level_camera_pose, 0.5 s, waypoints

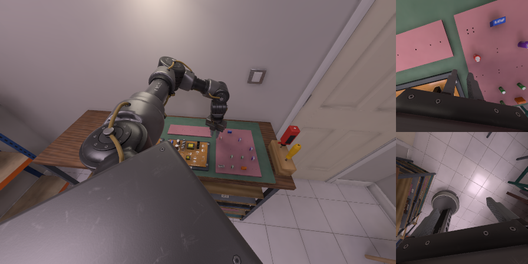R 586 302 -203, 0 100 0, 59 0 -81, 110. L 101 608 551, 0 100 0, 82 0 -57, 24. Base. Head 54 47. Camera 688, 0 73 69, 100 0 0
R646576199500600500559500419110 L525652388500600500582500443024 B500500500 E500500

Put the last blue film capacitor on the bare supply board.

L549653403500600500509500400024 E499500
